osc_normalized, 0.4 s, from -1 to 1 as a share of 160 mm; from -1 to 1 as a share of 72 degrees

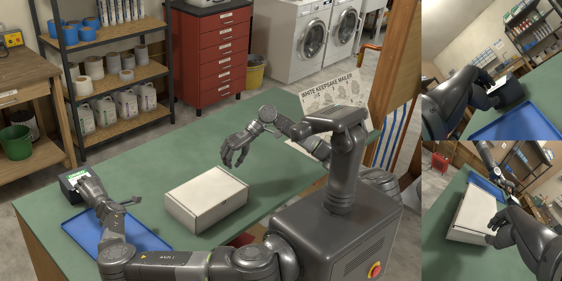R 537 -146 985, 3 20 -98, 16 96 21, 16, tips 15 31 124, 21 63 125, 4 63 125, -13 63 122, -27 65 109. L 756 319 940, 76 1 -65, -65 -1 -76, 28, tips 15 -26 124, 21 -69 126, 4 -68 125, -12 -69 122, -28 -71 109. Base. Camera -368 648 1869, 67 -51 -54, -60 -80 1

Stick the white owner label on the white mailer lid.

[0.000, 0.000, 0.000, 0.000, 0.000, 0.000, 0.65, 0.000, 0.000, 0.000, 0.000, 0.000, 0.000, 0.000, 0.000, 0.000, 0.000, 0.000, 0.000, 0.000, 0.000, 0.000, 0.038, -0.010, -0.001, -0.001, -0.024, 0.000, 0.42, 0.000, 0.000, 0.000, 0.000, 0.000, 0.000, 0.000, 0.000, 0.000, 0.000, 0.000, 0.000, 0.000, 0.000, 0.000, 0.000, 0.000, 0.000]
